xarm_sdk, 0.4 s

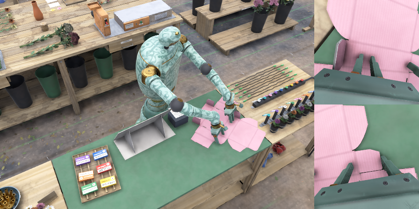R 658 -224 18, 38 1 -93, -7 -100 -4, 82. L 676 -26 19, 36 -16 -92, -13 -98 12, 21. Base. Camera 856 -1459 1632, -35 59 -73, 87 50 -1
right.set_servo_cartesian([658.3, -224.2, 18.2, -177.4, -22.1, -4.9])
right.set_gripper_position(632)
left.set_servo_cartesian([676.4, -25.8, 18.7, 172.7, -22.0, -4.8])
left.set_gripper_position(158)
base.move(0.0, 0.0, 0.0)

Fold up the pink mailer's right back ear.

right.set_servo_cartesian([661.7, -198.7, 64.7, -171.4, -22.0, -5.1])
right.set_gripper_position(617)
left.set_servo_cartesian([676.8, -27.1, 6.6, 171.5, -21.9, -4.5])
left.set_gripper_position(153)
